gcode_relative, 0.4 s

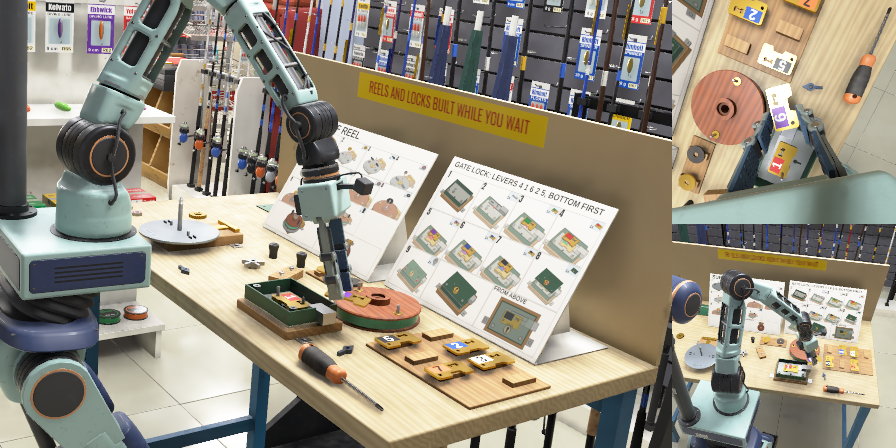R 369 -293 954, 17 -21 -96, -75 -66 1, 41. Base. Camera -475 -1557 1480, 53 81 -27, 85 -52 9

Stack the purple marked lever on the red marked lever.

G91 G1 X-25.0 Y72.2 Z-1.1 A-2.6 B-1.7 C-24.0 S29.0
